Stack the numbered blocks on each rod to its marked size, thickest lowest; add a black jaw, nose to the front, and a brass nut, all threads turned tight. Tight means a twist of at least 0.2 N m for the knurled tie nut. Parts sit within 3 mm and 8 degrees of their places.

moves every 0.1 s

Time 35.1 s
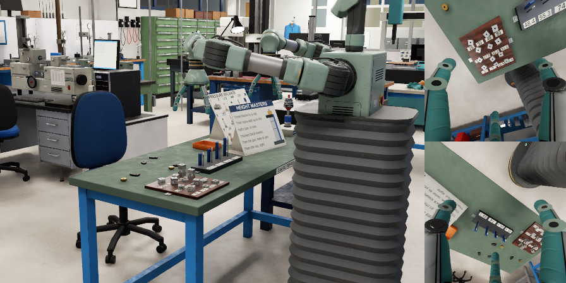C513 R563576790500600500452500412142t500418647i571541647m429541647e626532818 L484581713500600500548500588142t500582647i571459647m429459647e505526645

R501499499 L501499498
B503502503
B511505511
B521511521
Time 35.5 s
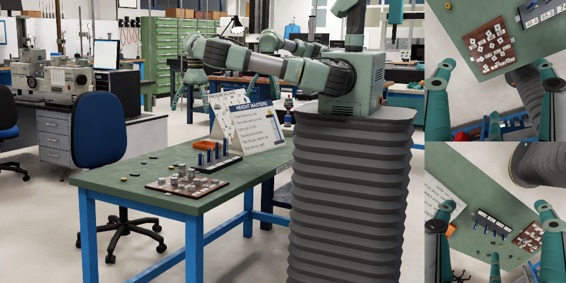C513 R559576789499600500454499411142t500418647i571541647m429541647e622532818 L482580710499600500546501589142t500582647i571459647m429459647e503526643

B530516531
R493500497 B537520538
B542523543
B543525545
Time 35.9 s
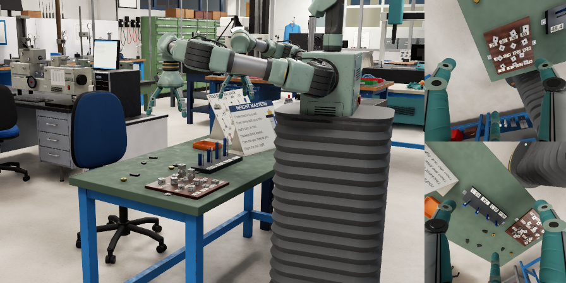C513 R525577779501600500465500406142t500418647i571541647m429541647e589532816 L458581692500600500535500594142t500582647i571459647m429459647e490527630

B542524544
B538521539
B532517533
B523513525
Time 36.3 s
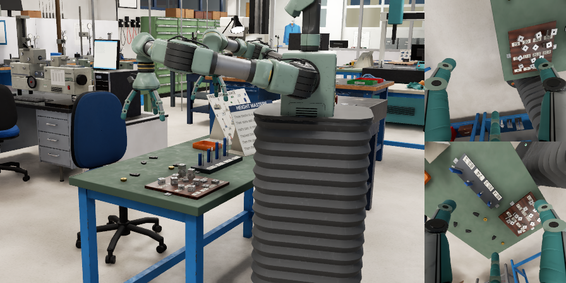C513 R500576767501600500474500403142t500418647i571541647m429541647e555532810 L442581674500600500526500597142t500582647i571459647m429459647e478526613

B514507514
hold
hold
L504497503
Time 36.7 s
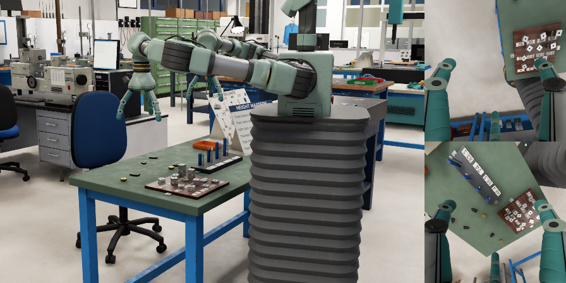C513 R495576765500600500476500403142t500418647i571541647m429541647e548532808 L439580670500600500523500597142t500582647i571459647m429459647e476526609

hold
hold
hold
hold
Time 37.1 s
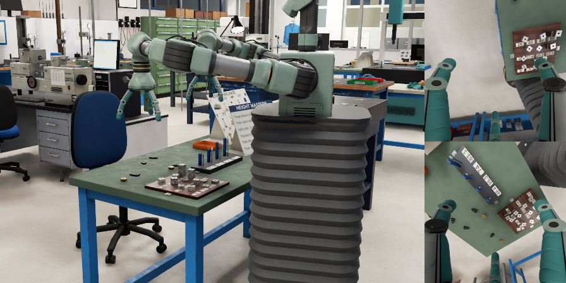C513 R494576765500600500477500403142t500418647i571541647m429541647e548532808 L438581670500600500523500597142t500582647i571459647m429459647e476526610

hold
hold
hold
hold
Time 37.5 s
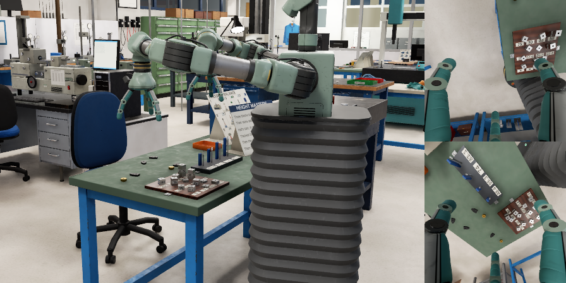C513 R494576765500600500477500403142t500418647i571541647m429541647e548532808 L439580670500600500523500597142t500582647i571459647m429459647e476526610

hold
hold
R499501495500495500500t500507500i494496500m506496500
R497504491500489500500t500512500i490494500m510494500
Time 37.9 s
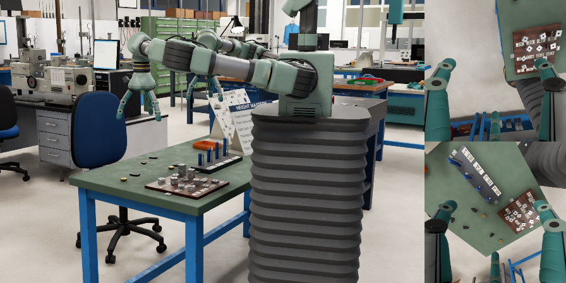C513 R494577764500600500479500402139t500422647i567539647m433539647e548532808 L439581670500600500523500597142t500582647i571459647m429459647e476526610

R494509485500481500500t500511500i490494500m510494500
R491513480500474500500t500509499i491495499m509495499
R488518474500466500500t500506500i491495500m509495500
R486521470500460500500t500505500i496498500m504498500
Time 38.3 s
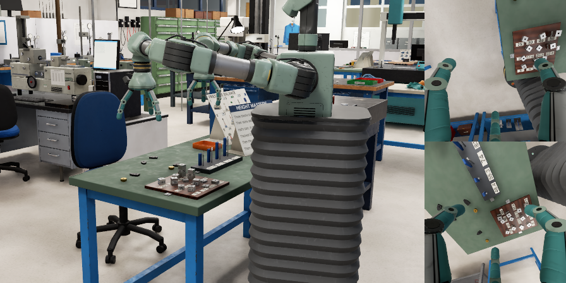C513 R491581758501600500508500400113t500434647i555532647m445532647e543533806 L439580670500600500523500597142t500582647i571459647m429459647e476526610

R484522468500456501500t500506500i496498500m504498500
R484523466500454501500t500499500i494497500m506497500
R484524466500453501500t500511501i478487499m522487499
R484524466500453500500t500502500i499500500m501500500
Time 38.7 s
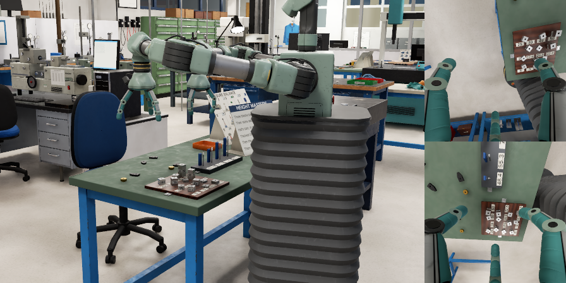C513 R485589748500600500556500417089t500441647i543525647m457525647e534535800 L439581670500600500523500597142t500582647i571459647m429459647e476526610

R483524466500453500500i505503500m495503500
R483524466500453500500
R483524466500453501500
R483523466500453501500
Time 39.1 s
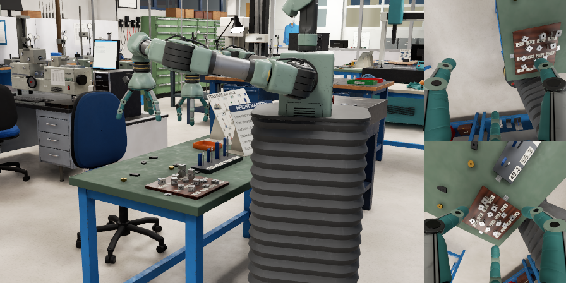C513 R479597737500600500590500456104t500439647i552530647m448530647e525537792 L439581670500600500523500597142t500582647i571459647m429459647e476526610

R484523466500453501500
R484524466499453500500
R484524466499453500500
R484523467500454500500
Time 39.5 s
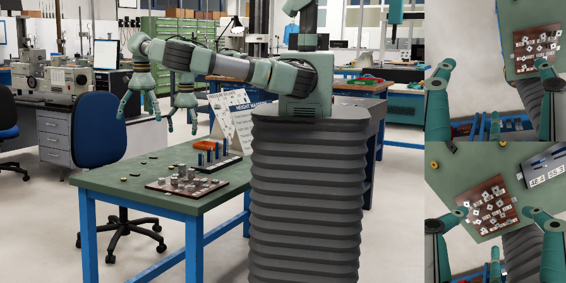C513 R474604728501600500600499501105t500439647i552530647m448530647e517539783 L439580670500600500523500597142t500582647i571459647m429459647e476526610

R485521469500457501500
R486520472500461501500
R488518477499467501500
R491517481500473501500
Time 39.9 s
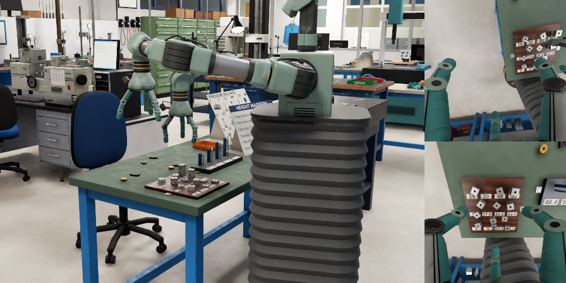C513 R468612718500600500588500548105t500439647i552530647m448530647e511541774 L439581670500600500523500597142t500582647i571459647m429459647e476526610

R494516487500481501500
R497514492500488500500
hold
R501504499
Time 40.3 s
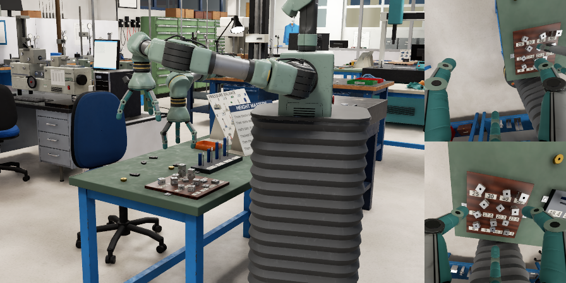C513 R467616715500600500580499559105t500439647i552530647m448530647e509543770 L439581670500600500523500597142t500582647i571459647m429459647e476526610

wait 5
R502498500
hold
hold
R502498501
hold
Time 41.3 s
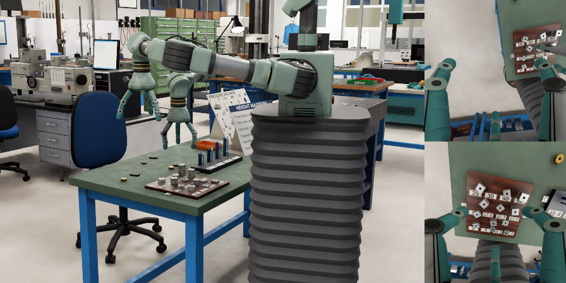C513 R467617715500600500580500559105t500439647i552530647m448530647e509544770 L439581670500600500523500597142t500582647i571459647m429459647e476526610

hold
hold
R502502503500504501500t500506500i497498500m503498500
R502506506500509501500t500514500i490494500m510494500
R502511510500515500500
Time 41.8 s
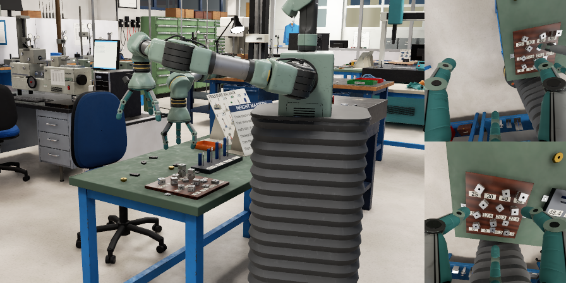C513 R467617716500600500582500557096t500445647i549528647m451528647e509544771 L439581670500600500523500597142t500582647i571459647m429459647e476526610

R502515514500519500500i490494500m510494500
R502517516500522500500i492495500m508495500
R503518517500523500500t500503500i496497500m504497500
R503517516500522500500t500504500i496498500m504498500
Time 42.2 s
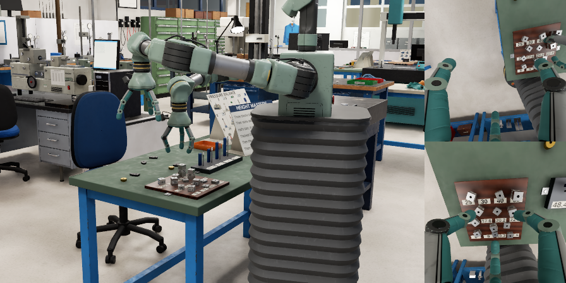C513 R468622720500600500592500540075t500453647i539523647m461523647e511549774 L439581670500600500523500597142t500582647i571459647m429459647e476526610

R503515514500519500500t500501500i498499500m502499500
R502512511500515500500t500506499i491495498m509495498
R502508508500511501500t500501500i499499500m501499500
R502505505500507500500t500502500
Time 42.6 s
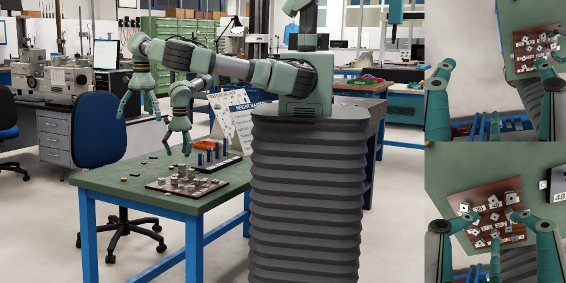C513 R468627725500600500598500519062t500459646i533519646m467519646e513553777 L439581670500600500523500597142t500582647i571459647m429459647e476526610

hold
Ri502501500m498501500
hold
hold
R501500504500505501500t500508500i492496500m508496500
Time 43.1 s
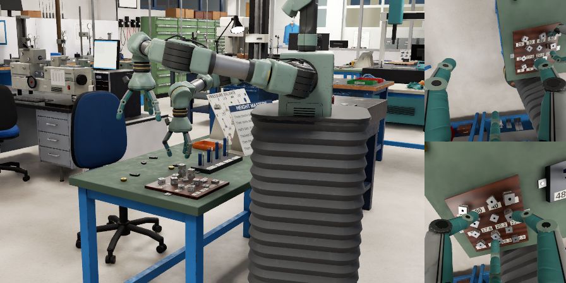C513 R468628725500600500599500516068t500458647i536521647m464521647e513553777 L439581670500600500523500597142t500582647i571459647m429459647e476526610

R502502509500510501500t500512500i489494500m511494500
R502504516500516500500t500512500i489494500m511494500
R503507521500520500500t500505499i494497498m506497498
R503509522500522500500t500515495i481489492m519489492
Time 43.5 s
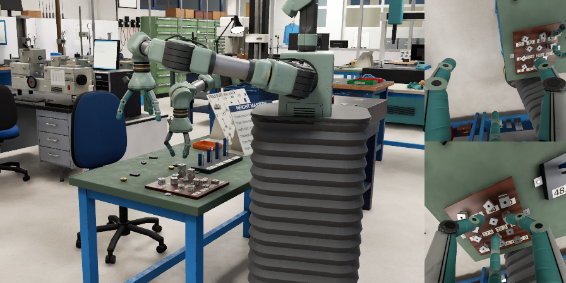C513 R468629728500600500600500504044t500470647i526515647m474515647e515555780 L439581670500600500523500597142t500582647i571459647m429459647e476526610

R503511520500520500500t500504499i495497499m505497499
R502511515500515500500t500510497i488493496m512493496
R502511509500510500500t500494503i508504504m492504504
R501508504
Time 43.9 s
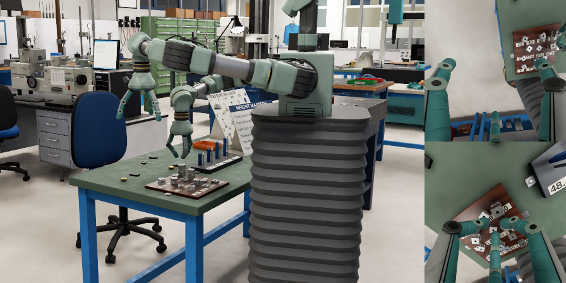C513 R469633735500600500598500483021t500479644i515509643m485509643e518558783 L439581670500600500523500597142t500582647i571459647m429459647e476526610

hold
hold
hold
hold
hold
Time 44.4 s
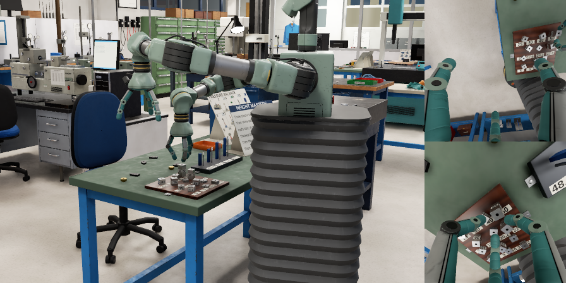C513 R469635735500600500598500481039t500473647i524513646m476513646e518559783 L439581670500600500523500597142t500582647i571459647m429459647e476526610

R501505503500498500500
R500511506500496500500
R500518506
R501520504
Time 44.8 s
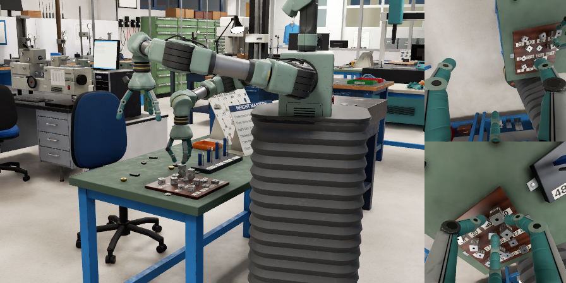C513 R468638736500600500599500483039t500473647i524513646m476513646e519561783 L439580670500600500523500597142t500582647i571459647m429459647e476526610

R501520502
R502517501
R501511500
R501505500
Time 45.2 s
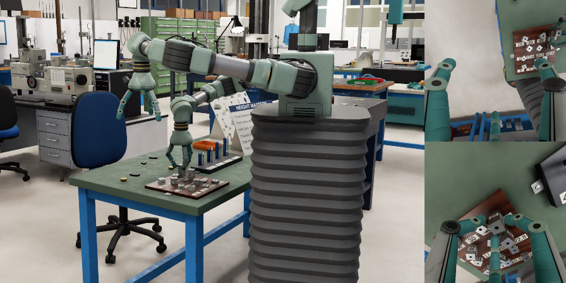C513 R469644737500600500599500484039t500473647i524513646m476513646e519564783 L439581670500600500523500597142t500582647i571459647m429459647e476526610

hold
Rt500505500i496498500m504498500
hold
Rt500506500i496498500m504498500
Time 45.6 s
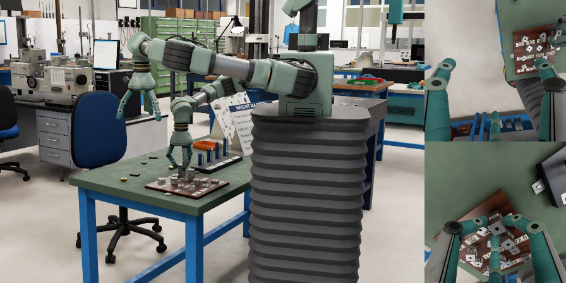C513 R468645737500600500599500484031t500477647i521512647m479512647e519565782 L439581670500600500523500597142t500582647i571459647m429459647e476526610

Rt500506500i496498500m504498500
Rt500506500i496498500m504498500
Rt500500499i499500500m504498500
Rt500503499i497498499m503498499
Rt500508497i492495496m507495496
Rt500510496i489493495m509495495
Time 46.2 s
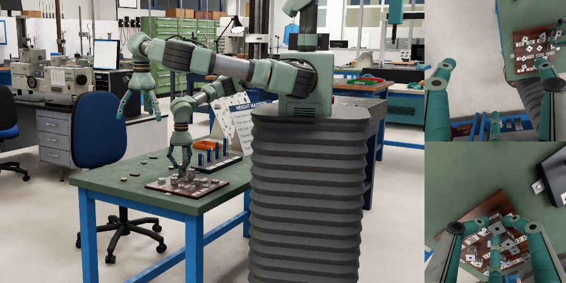C513 R468644737500600500599500484026t500480647i519511647m482510647e519565782 L439581670500600500523500597142t500582647i571459647m429459647e476526610

hold
hold
Rm509494496
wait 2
R501490500
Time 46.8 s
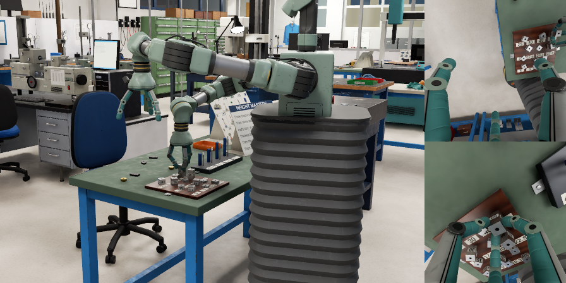C513 R468645737500600500599500484025t500480647i518511647m482511646e519565782 L439581670500600500523500597142t500582647i571459647m429459647e476526610

R501481500
R501467500
R501457499
R501448499
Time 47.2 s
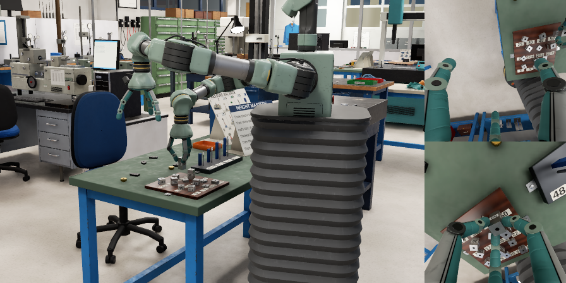C513 R468635737500600500599500484025t500481647i518511647m482511646e519560784 L439581670500600500523500597142t500582647i571459647m429459647e476526610

R502445499t500510496i488493494m511493494
R503446502t500511495i487492493m512492493
R505450505500502500500i486492493m513491493
R510460513500507500500
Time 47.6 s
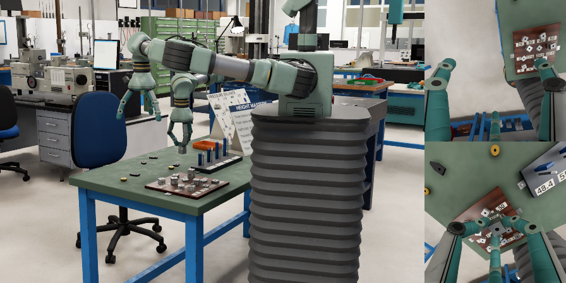C513 R469619738500600500599500483024t500481647i518511646m483510646e519550786 L439581670500600500523500597142t500582647i571459647m429459647e476526610

R516471523500513500500
R524483536500520500500
R531490546500525500500
R536495554500529499500
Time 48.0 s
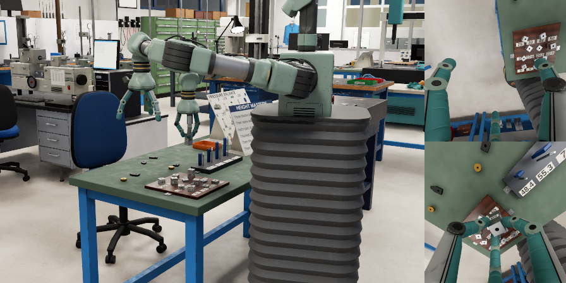C513 R475614747499600500594501466024t500481647i518511646m482510646e527546795 L438581670500600500523500597142t500582647i571459647m429459647e476526610

R539497559500531499500
R540498561500533499500
R541498561501533500500
R541498561501533500500
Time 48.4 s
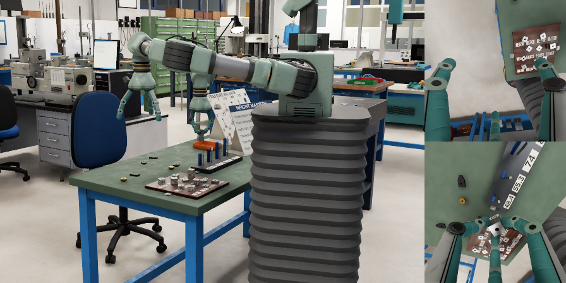C513 R489613769500600500573500432024t500481647i518511646m482510646e545547808 L439580670500600500523500597142t500582647i571459647m429459647e476526610

R541497561500533500500
R541497561500534500500i487491493
R541498561500534499500
R541498560500533499500
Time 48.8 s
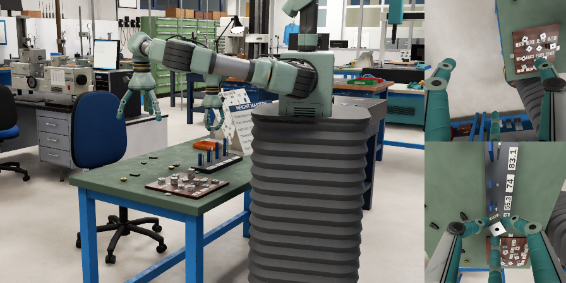C513 R502613789500600499543500410024t500481647i518510646m483510646e565548816 L439580670500600500523500597142t500582647i571459647m429459647e476526610

R540497559501533500500
R537497556501531500500
R534497551501528500500
R529499544500524500500
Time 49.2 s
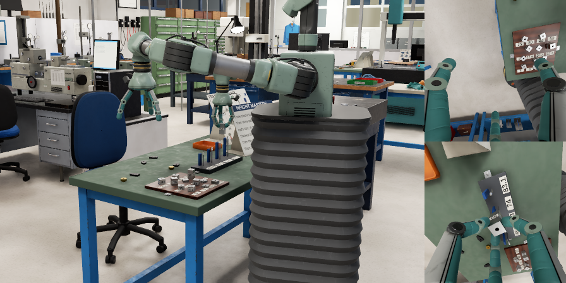C513 R513613807500600500511500401024t500481647i518510646m483510646e581547819 L439580670500600500523500597142t500582647i571459647m429459647e476526610

R524501535500520500500
R518505524500514500500
R512507514501509499500
R506506507
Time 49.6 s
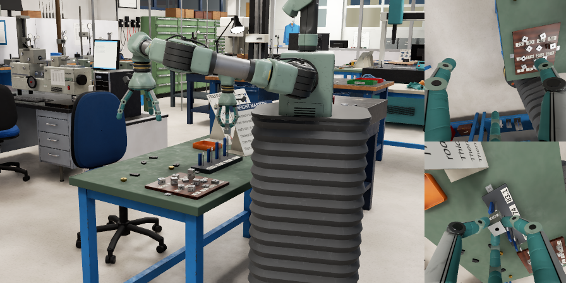C513 R518615815500600500496500400024t500481647i518510646m483510646e589548819 L439580670500600500523500597142t500582647i571459647m429459647e476527610

hold
hold
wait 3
R501497498
R501497497
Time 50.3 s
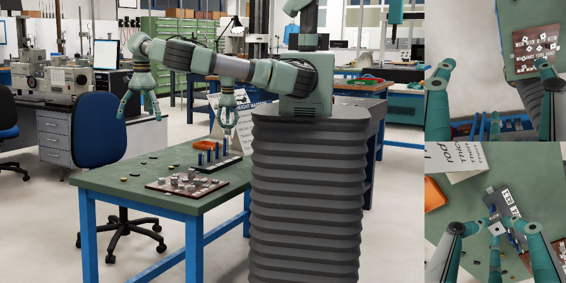C513 R519616816500600500494500400024t500481647i518510646m483510646e589548819 L439580670500600500523500597142t500582647i571459647m429459647e476526610

hold
hold
hold
R501500497
R501503496
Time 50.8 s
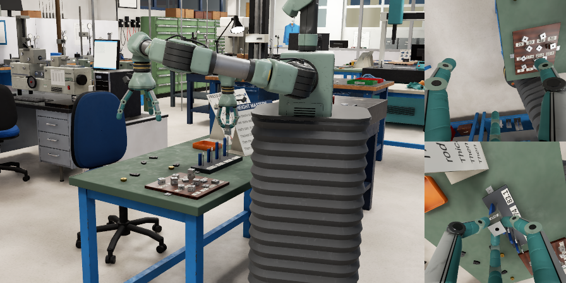C513 R519616815500600500494500400024t500481647i518510646m483510646e589548819 L439580670500600500523500597142t500582647i571459647m429459647e476526610

R501504496
R501505497
R501504498
R501503499
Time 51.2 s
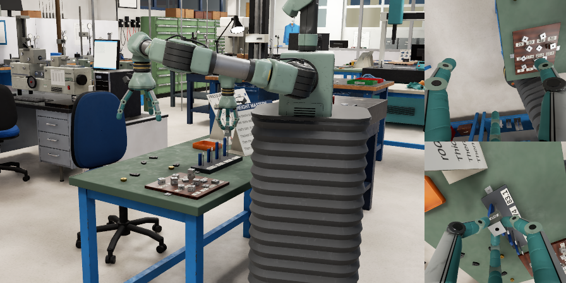C513 R519618815500600500494500400024t500481647i518510646m483510646e589548819 L439580670500600500523500597142t500582647i571459647m429459647e476526610

R501502499m512491493
hold
hold
hold
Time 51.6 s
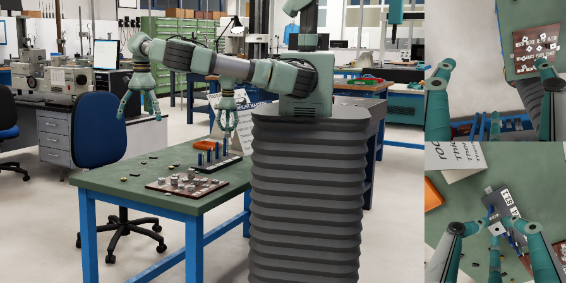C513 R519619815500600500494500400024t500480647i518510646m482510646e589549819 L439580670500600500523500597142t500582647i571459647m429459647e476526610

hold
R501504498
R501511498
R501520498
R501526499
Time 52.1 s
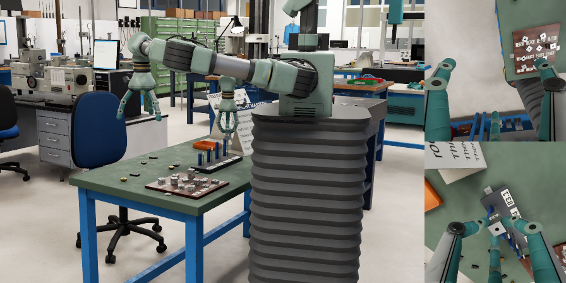C513 R519623815501600500494500400024t500480647i518510646m482510646e588550819 L439580670500600500523500597142t500582647i571459647m429459647e476526610

R501529499
R501530499500500501500
R501530498
R501529498
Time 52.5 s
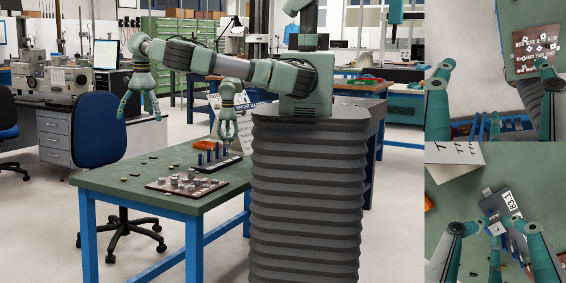C513 R519633815500600500494500400024t500480647i518510646m482510646e587552819 L439581670500600500523500597142t500582647i571459647m429459647e476526610

R501526498
R501521499
R501515499
R501510499t500509496i490494495m509493495
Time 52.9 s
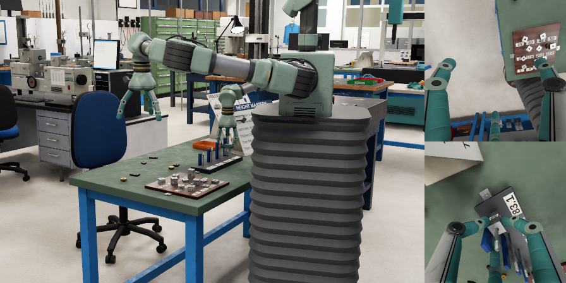C513 R519641815500600500494500400024t500480647i518510646m482510646e585555819 L439580670500600500523500597142t500582647i571459647m429459647e476526610

R501505498t500503499i497498499m503498499
Rt500499500i501500500m499500500
Rt500498500i502501500m498501500
R501499499t500497500i503502500m497502500
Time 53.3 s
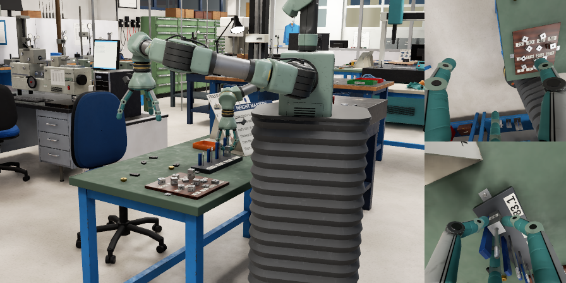C513 R519643815500600500494500400028t500478647i520511646m481510646e584556819 L439580670500600500523500597142t500582647i571459647m429459647e476526610

Rt500496500i504502500m497502500
Rt500494499i504502500m496503500
Rt500496499
Rt500498500i501501500
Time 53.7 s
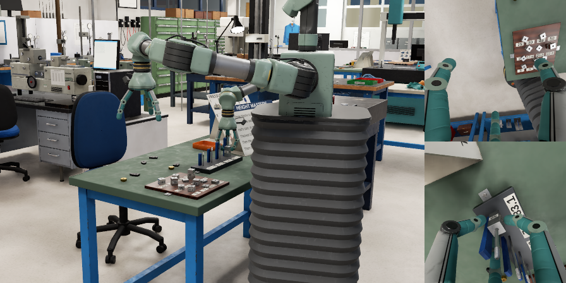C513 R519643815500600500494500400037t500473647i523513646m478513646e584556819 L439580670500600500523500597142t500582647i571459647m429459647e476526610

hold
R501497499
R501490499
R501481499
R500469498
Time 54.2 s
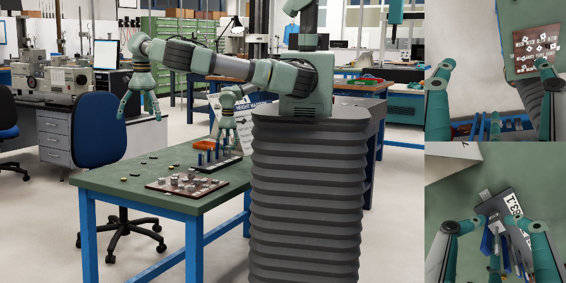C513 R519642815500600500494500400039t500472647i524513646m476514646e585555819 L439581670500600500523500597142t500582647i571459647m429459647e476526610

R500460498
R500454497
R499453496e502484502
R497460490e497489500
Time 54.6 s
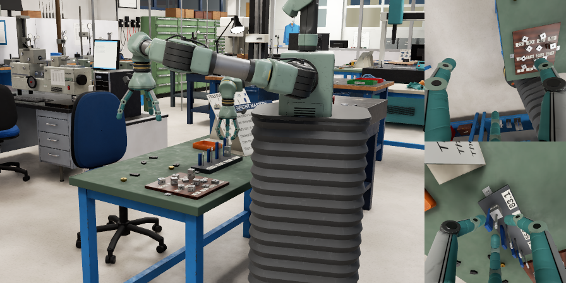C513 R519628814500600500494500400039t500472647i524513646m476514646e588551819 L439580670500600500523500597142t500582647i571459647m429459647e476527610

R493470482500499500500e490493500
R487483470500498500500e480498499
R481494459500497500500
R476503449500497499500
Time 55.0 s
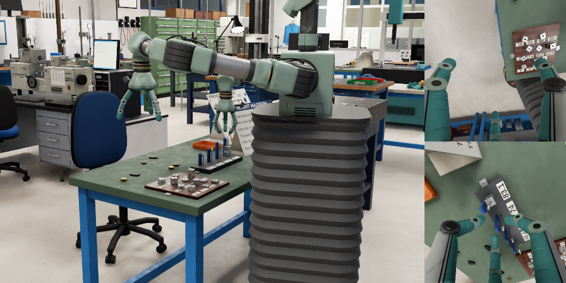C513 R515621807500600500496500400039t500472647i524513646m476514646e584549819 L439580670500600500523500597142t500582647i571459647m429459647e476526610

R473507442500497500500
R471509437500497500500
R471509435499496500500
R470509434499496500500
